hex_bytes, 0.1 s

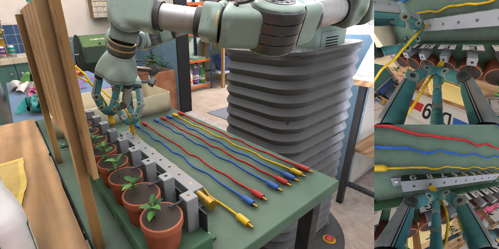R -178 261 700, 8 91 -42, 17 -42 -89, 0, tips 0 -7 147, 7 3 148, -8 3 148. L -201 192 602, -36 91 22, 78 42 -47, 0, tips 0 8 146, 8 -3 147, -8 -3 147. Base. Camera 348, -2 38 93, 100 5 0

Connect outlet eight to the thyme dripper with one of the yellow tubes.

7EB808815800800800FFF8008008008008008008008008007FF7F9816800800800FFF800800800800800800800800800800800800
